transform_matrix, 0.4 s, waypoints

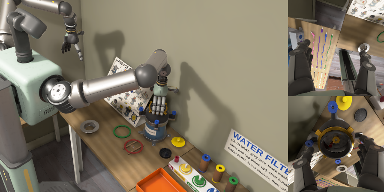R 582 -371 236, 1 1 -100, -82 -57 -1, 122, tips 0 -71 145, 23 70 147, 0 69 146, -23 69 147. L 477 236 348, 0 0 -100, 0 -100 0, 126, tips 0 76 145, 23 -74 147, 0 -74 147, -23 -74 147. Base. Camera -437 -1033 1201, 64 48 -60, 64 -76 7
right matrix: 0.569 -0.823 0.007 0.582 -0.823 -0.568 0.014 -0.371 -0.007 -0.014 -1.000 0.236; gripper: 0.122; thumb: 0.000 -0.071 0.145; index: 0.023 0.070 0.147; middle: 0.000 0.069 0.146; ring: -0.023 0.069 0.147
left matrix: 1.000 0.000 -0.005 0.477 0.000 -1.000 -0.004 0.236 -0.005 0.004 -1.000 0.348; gripper: 0.126; thumb: 0.000 0.076 0.145; index: 0.023 -0.074 0.147; middle: 0.000 -0.074 0.147; ring: -0.023 -0.074 0.147
base: 0.000 0.000 0.000

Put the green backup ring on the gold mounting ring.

right matrix: 0.289 -0.957 0.001 0.534 -0.957 -0.289 0.012 -0.313 -0.012 -0.004 -1.000 0.306; gripper: 0.123
left matrix: 1.000 0.000 -0.004 0.477 0.000 -1.000 -0.004 0.236 -0.004 0.004 -1.000 0.348
